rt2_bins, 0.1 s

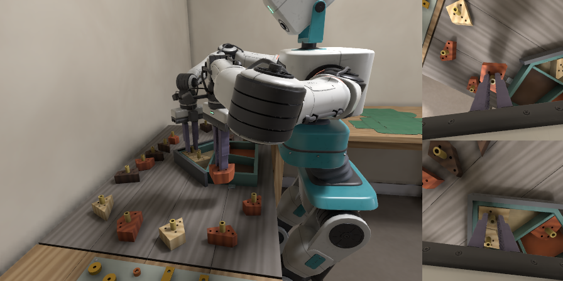R 468 -34 66, 0 0 -100, -76 -65 0, 23. L 315 215 135, 1 0 -100, 58 -81 0, 13. Base. Camera 235 804 452, 17 -91 -38, -99 -16 -4

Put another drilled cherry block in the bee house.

0 130 128 139 126 128 131 210 126 117 128 128 129 157 255 128 128 128
